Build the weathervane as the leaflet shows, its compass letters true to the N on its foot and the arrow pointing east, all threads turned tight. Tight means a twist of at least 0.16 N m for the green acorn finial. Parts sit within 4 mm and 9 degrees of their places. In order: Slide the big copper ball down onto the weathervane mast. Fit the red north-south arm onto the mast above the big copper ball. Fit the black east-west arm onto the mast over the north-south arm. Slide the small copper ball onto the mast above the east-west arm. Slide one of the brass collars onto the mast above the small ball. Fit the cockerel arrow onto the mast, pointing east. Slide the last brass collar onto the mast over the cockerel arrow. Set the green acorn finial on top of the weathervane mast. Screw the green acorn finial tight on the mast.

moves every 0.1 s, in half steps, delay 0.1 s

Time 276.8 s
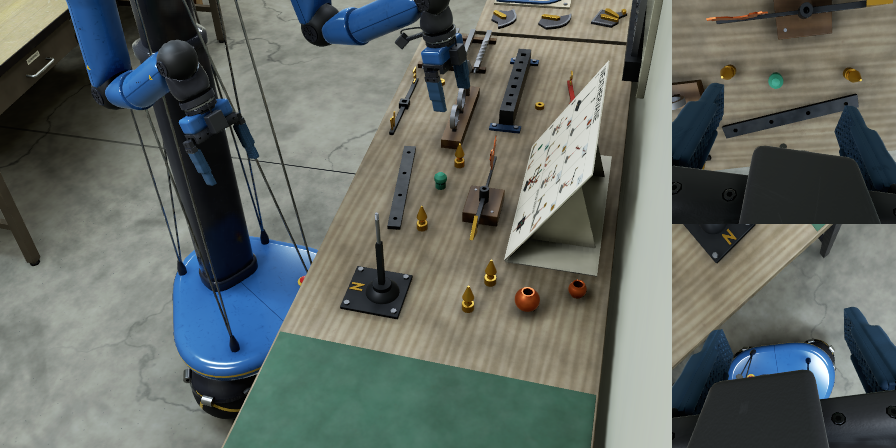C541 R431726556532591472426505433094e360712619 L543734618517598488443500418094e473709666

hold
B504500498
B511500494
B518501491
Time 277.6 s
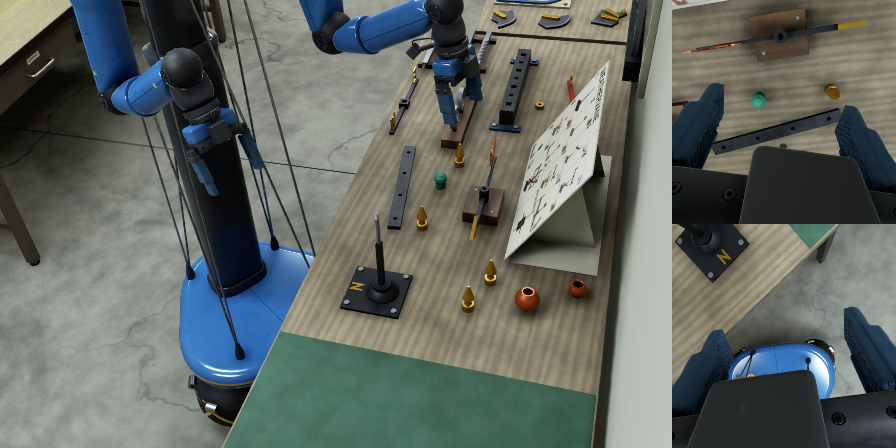C541 R434726545530591470423505436094e366712613 L549734603516598487440500420094e480709656

B535501481
B534501481
B532501483
B529500485
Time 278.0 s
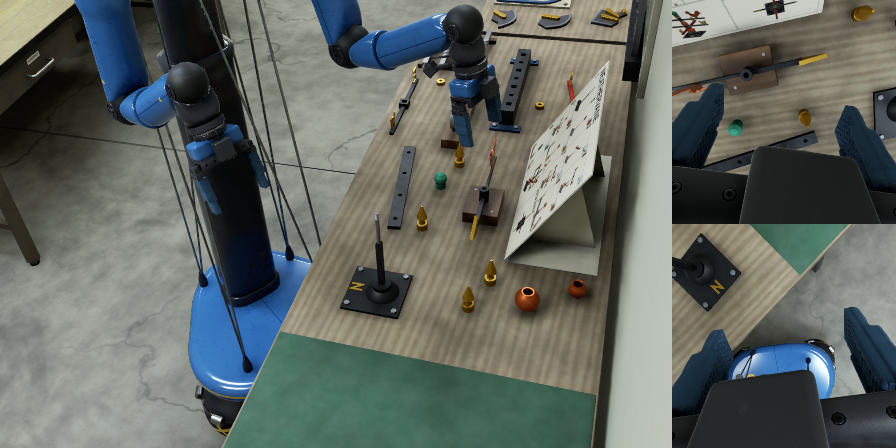C541 R437726531529591469419505441094e373712603 L555734582516598487435500424094e489709639

B524500487
L497498502 B519500490
B512501493
B505501497
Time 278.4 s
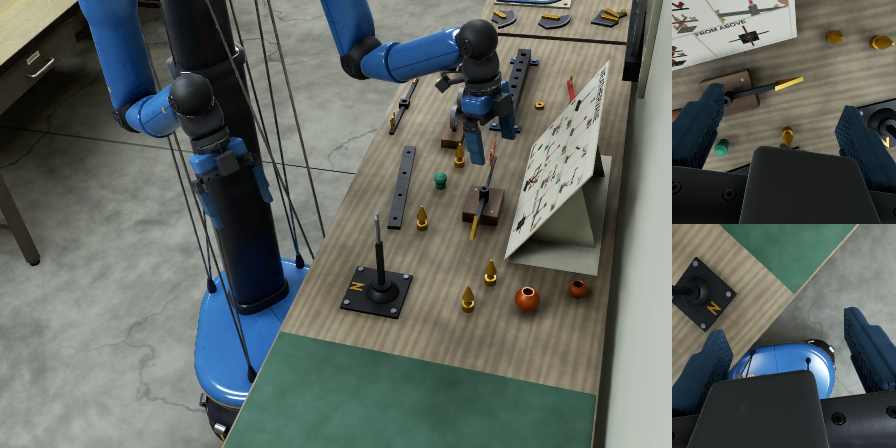C541 R439726522527591468417505444094e378712595 L559734568515598486432500426094e496709627

hold
hold
hold
hold
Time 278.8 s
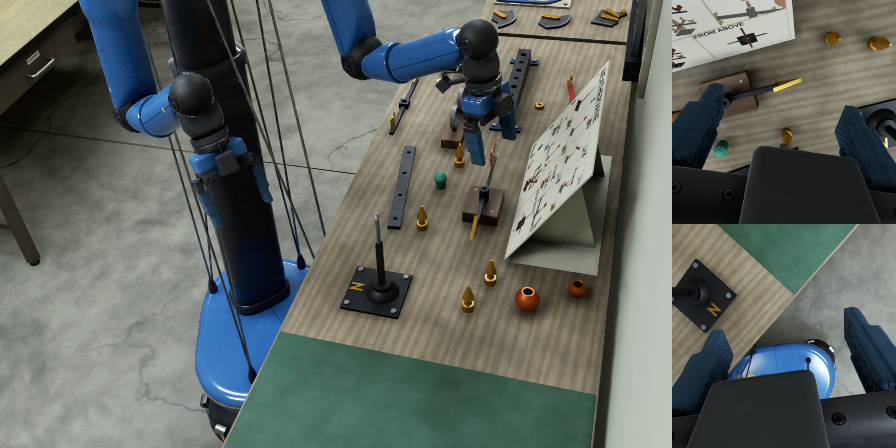C541 R439726523528590468417505444094e379712595 L559734569515598486432500426094e496709626

hold
hold
hold
hold
